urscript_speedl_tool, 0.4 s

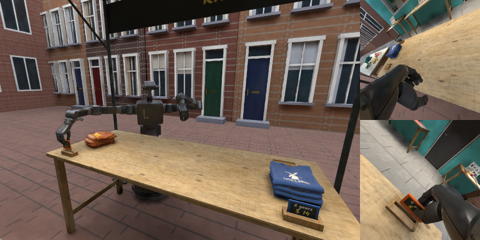R -868 445 1179, 1 100 0, -24 0 -97, 0, tips 15 37 124, 21 54 125, 4 51 124, -12 48 120, -27 50 109. L 18 333 1486, 0 100 0, -28 0 96, 37, tips 15 -21 124, 21 -72 125, 4 -73 125, -13 -73 122, -27 -75 110. Base. Camera 545, 0 22 98, 100 0 0

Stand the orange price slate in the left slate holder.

speedl(in_tool([0.018, -0.010, 0.019, -0.02, 0.01, -0.07]), a=5) # right
rq_move(255) # right
set_thumb([0.000, 0.000, 0.000]) # right
set_index([0.000, 0.000, 0.000]) # right
set_middle([0.000, 0.000, 0.000]) # right
set_ring([0.000, 0.000, 0.000]) # right
set_little([0.000, 0.000, 0.000]) # right
speedl(in_tool([0.000, 0.000, 0.000, 0.00, 0.00, 0.00]), a=5) # left
rq_move(156) # left
set_thumb([0.000, 0.000, 0.000]) # left
set_index([0.000, 0.000, 0.000]) # left
set_middle([0.000, 0.000, 0.000]) # left
set_ring([0.000, 0.000, 0.000]) # left
set_little([0.000, 0.000, 0.000]) # left
set_base([0.000, 0.000, 0.000])
